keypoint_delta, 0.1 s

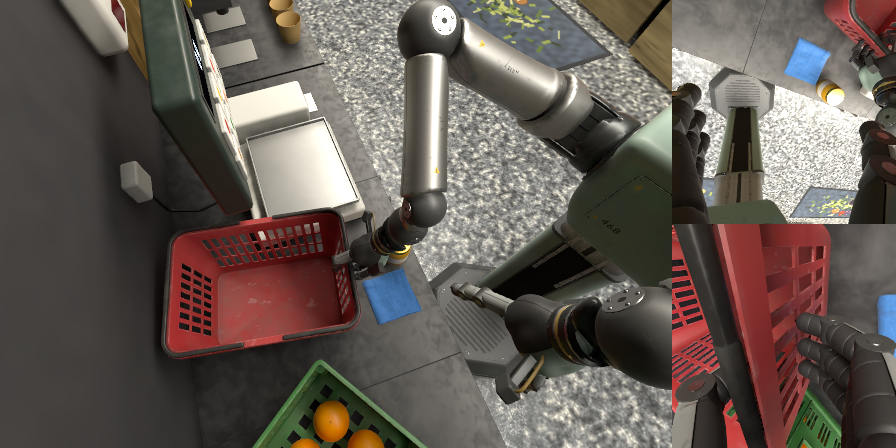R 1 784 262, -53 85 -8, 84 53 14, 23, tips 0 -21 145, 23 19 147, 0 19 147, -23 19 147. L 219 512 73, -12 98 16, -61 -20 77, 126, tips 0 76 145, 23 -74 147, 0 -74 147, -23 -74 147. Camera 1865, -2 90 44, 100 3 0

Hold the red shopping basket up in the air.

R500500500508505502493495499t500505500i500495500m500495500r500495500 L500500500
